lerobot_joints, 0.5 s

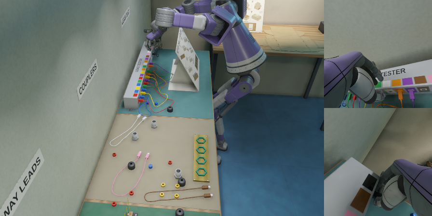R joints 108 8 -103 71 59 -100 135, 570 -58 55, 1 0 -100, 37 -93 0, 11, tips 9 35 124, 22 59 125, 7 61 126, -10 43 56. L joints 141 49 -122 131 62 -93 127, 454 222 178, 2 2 -100, -70 -71 -3, 20, tips 14 -29 125, 24 -65 125, 6 -64 125, -10 -40 66. Torso joints 424. Base. Camera -343 1706 966, 35 -71 -60, -90 -44 -1
{"right_j1.pos": 107.6, "right_j2.pos": 7.6, "right_j3.pos": -103.0, "right_j4.pos": 71.3, "right_j5.pos": 59.4, "right_j6.pos": -99.9, "right_j7.pos": 135.4, "right_grip.pos": 11, "right_thumb_x.pos": 8.7, "right_thumb_y.pos": 34.5, "right_thumb_z.pos": 123.8, "right_index_x.pos": 22.0, "right_index_y.pos": 58.9, "right_index_z.pos": 125.2, "right_middle_x.pos": 6.8, "right_middle_y.pos": 61.4, "right_middle_z.pos": 125.5, "right_ring_x.pos": -10.1, "right_ring_y.pos": 42.7, "right_ring_z.pos": 55.5, "left_j1.pos": 141.1, "left_j2.pos": 49.2, "left_j3.pos": -121.7, "left_j4.pos": 130.9, "left_j5.pos": 62.1, "left_j6.pos": -92.6, "left_j7.pos": 126.8, "left_grip.pos": 21, "left_thumb_x.pos": 14.5, "left_thumb_y.pos": -29.5, "left_thumb_z.pos": 124.6, "left_index_x.pos": 24.1, "left_index_y.pos": -64.5, "left_index_z.pos": 125.0, "left_middle_x.pos": 6.2, "left_middle_y.pos": -64.4, "left_middle_z.pos": 125.2, "left_ring_x.pos": -10.0, "left_ring_y.pos": -40.5, "left_ring_z.pos": 66.1, "t1.pos": 424.3, "forward.pos": 0.0, "left.pos": 0.0, "turn_left.pos": 0.0}

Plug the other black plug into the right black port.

{"right_j1.pos": 107.1, "right_j2.pos": 8.5, "right_j3.pos": -102.7, "right_j4.pos": 73.5, "right_j5.pos": 59.6, "right_j6.pos": -101.3, "right_j7.pos": 137.6, "right_grip.pos": 22, "right_thumb_x.pos": 13.2, "right_thumb_y.pos": 29.1, "right_thumb_z.pos": 124.2, "right_index_x.pos": 23.5, "right_index_y.pos": 65.4, "right_index_z.pos": 124.8, "right_middle_x.pos": 6.9, "right_middle_y.pos": 64.3, "right_middle_z.pos": 125.6, "right_ring_x.pos": -10.0, "right_ring_y.pos": 41.2, "right_ring_z.pos": 61.7, "left_j1.pos": 141.1, "left_j2.pos": 49.3, "left_j3.pos": -121.7, "left_j4.pos": 130.9, "left_j5.pos": 62.1, "left_j6.pos": -92.6, "left_j7.pos": 126.8, "left_grip.pos": 21, "left_thumb_x.pos": 14.2, "left_thumb_y.pos": -28.8, "left_thumb_z.pos": 124.4, "left_index_x.pos": 24.1, "left_index_y.pos": -64.5, "left_index_z.pos": 125.0, "left_middle_x.pos": 6.8, "left_middle_y.pos": -65.0, "left_middle_z.pos": 125.0, "left_ring_x.pos": -10.1, "left_ring_y.pos": -40.5, "left_ring_z.pos": 66.2, "t1.pos": 424.3, "forward.pos": -0.1, "left.pos": -0.1, "turn_left.pos": 0.0}
